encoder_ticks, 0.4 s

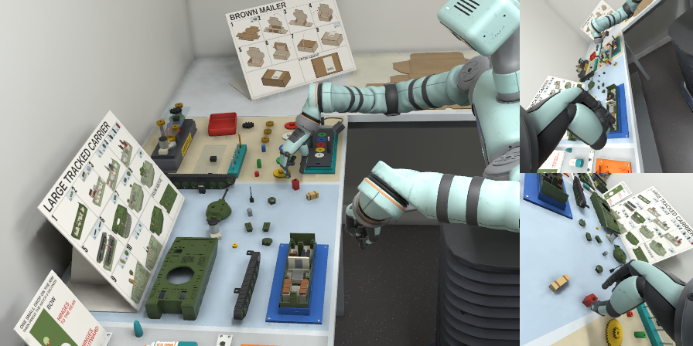R joints 58 48 -30 108 85 -92 42, 568 -139 53, 0 0 -100, 79 62 0, 16, tips 12 19 105, 13 59 106, 5 37 62. L joints 82 127 -62 123 161 -68 -29, 388 351 202, 1 0 -100, -53 85 0, 0, tips 18 -37 67, 15 -41 104, 5 -37 62. Torso joints 149. Base. Camera 367 1271 919, 17 -84 -52, -98 -15 -9
2713,2599,1711,3271,3018,1000,2531,16,12,19,105,13,59,106,5,37,62,2977,3492,1339,3445,3877,1270,1718,0,18,-37,67,15,-41,104,5,-37,62,149,0,0,2048

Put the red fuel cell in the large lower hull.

2703,2596,1709,3268,3009,1008,2530,16,12,19,105,12,59,106,5,37,62,2977,3492,1339,3444,3877,1270,1718,0,18,-37,67,15,-41,104,5,-36,63,149,0,0,2048
